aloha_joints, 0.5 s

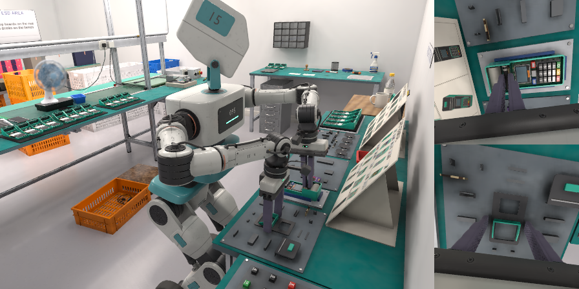R joints 98 54 -97 116 94 -87 62, 406 -225 770, -1 0 -100, -1 -100 0, 80. L joints 97 11 -90 91 91 -90 -12, 456 -8 804, 10 0 -100, -100 2 -10, 7. Torso joints 193. Base. Camera 659 -983 1361, -47 79 -39, 87 50 -3
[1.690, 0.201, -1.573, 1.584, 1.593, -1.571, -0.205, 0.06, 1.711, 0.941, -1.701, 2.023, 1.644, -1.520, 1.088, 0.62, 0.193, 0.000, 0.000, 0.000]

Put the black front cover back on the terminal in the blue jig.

[1.690, 0.201, -1.573, 1.584, 1.593, -1.571, -0.205, 0.05, 1.712, 0.941, -1.700, 2.022, 1.645, -1.520, 1.087, 0.51, 0.193, 0.000, 0.000, 0.000]
